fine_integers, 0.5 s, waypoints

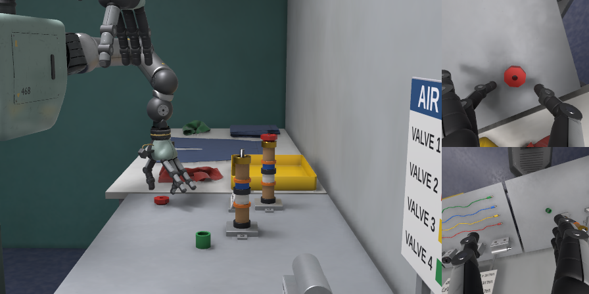R 432 -217 438, 0 0 -100, 0 100 0, 126, tips 0 -75 145, 23 74 147, 0 74 147, -23 74 147. L 314 345 51, 1 0 -100, -91 41 -1, 66, tips 0 43 145, 23 -103 129, 0 -41 147, -23 -101 131. Base. Camera 801 -1115 445, -20 96 -18, 98 21 0
43246,-21734,43760,3,-31400,7,12610,0,-7530,14509,2303,7363,14674,0,7363,14674,-2303,7363,14674,31391,34528,5076,-17061,26308,-68,6616,0,4278,14492,2303,-10253,12914,0,-4107,14675,-2303,-10071,13093,0,0,0

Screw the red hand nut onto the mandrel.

43346,-21825,43754,-2,-31403,-5,12610,0,-7529,14510,2303,7361,14675,0,7361,14675,-2303,7361,14675,31406,34563,4298,-17075,26223,7,6664,0,4360,14487,2303,-10248,12941,0,-4113,14672,-2303,-10286,12881,0,-3,4
